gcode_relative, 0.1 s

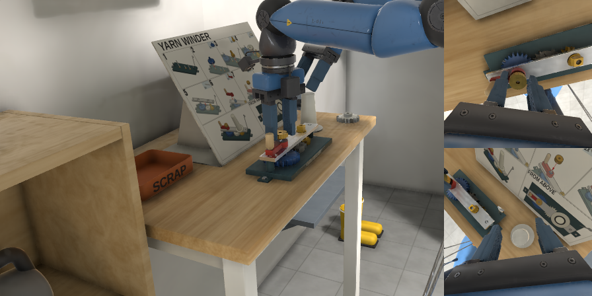R 502 -127 122, 34 45 -83, 81 -59 1, 62. L 454 119 78, 0 0 -100, -44 -90 0, 36. Base. Camera 79 903 357, 52 -79 -33, -85 -53 -8

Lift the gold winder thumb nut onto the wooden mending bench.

T2 G91 G1 X0.0 Y-0.1 Z0.5 A0.0 B0.0 C-9.2 S42.3
